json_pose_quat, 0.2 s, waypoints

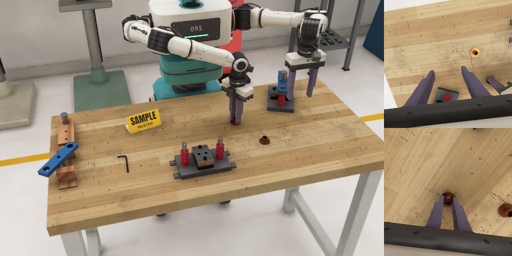R 375 107 22, 0 0 -100, 88 48 0, 21. L 510 300 188, 0 0 -100, 2 -100 0, 68. Base. Camera 1651 -368 976, -78 18 -59, 23 97 -1
{"right": {"position": [0.375, 0.107, 0.022], "rotation": [0.001, -0.511, -0.859, -0.001], "gripper": 0.021}, "left": {"position": [0.510, 0.300, 0.188], "rotation": [0.000, 1.000, 0.008, -0.001], "gripper": 0.068}, "base": [0.000, 0.000, 0.000]}

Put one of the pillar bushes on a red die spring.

{"right": {"position": [0.401, 0.075, 0.064], "rotation": [-0.001, -0.511, -0.860, 0.000], "gripper": 0.015}, "left": {"rotation": [-0.002, 1.000, 0.008, -0.001]}}
